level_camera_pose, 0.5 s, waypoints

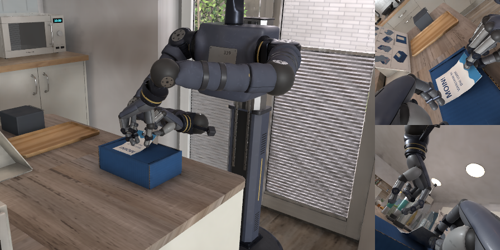R -116 409 1118, -69 42 -58, -34 -91 -25, 0, tips 16 42 123, 17 52 125, 6 45 62, -10 43 56, -22 42 51. L -120 386 1003, 5 100 -3, 84 -6 -54, 25, tips 15 -27 124, 24 -67 126, 7 -67 125, -10 -40 66, -22 -39 60. Base. Camera 1379, 1 32 95, 100 -2 0
R471602530431542442466409475000t500500500i500500500m500500500r500500500l500500500 L470597501505600497584494446025t500500500i500500500m500500500r500500500l500500500 B500500500

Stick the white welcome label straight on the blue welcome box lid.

Rt503514494i502485493m500499501 L462603509517598487579479442025m500501500r500500501
